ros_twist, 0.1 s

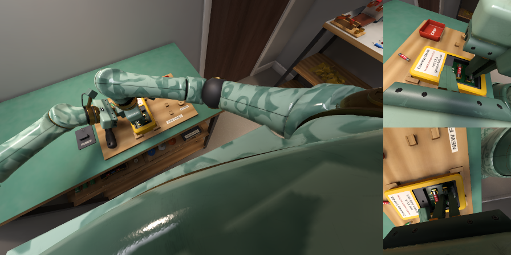R 439 56 61, 0 0 -100, -100 -6 0, 9. L 499 82 63, 13 -82 -56, -99 -16 0, 0. Camera 124 -26 536, 37 -18 -91, -44 -90 0

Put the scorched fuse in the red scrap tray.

right_twist: {linear: {x: 0.005, y: -0.013, z: 0.030}, angular: {x: 0.00, y: 0.00, z: 0.00}}
right_gripper: {position: 0.000}
left_twist: {linear: {x: 0.001, y: -0.002, z: 0.010}, angular: {x: 0.00, y: 0.00, z: 0.00}}
left_gripper: {position: 0.000}
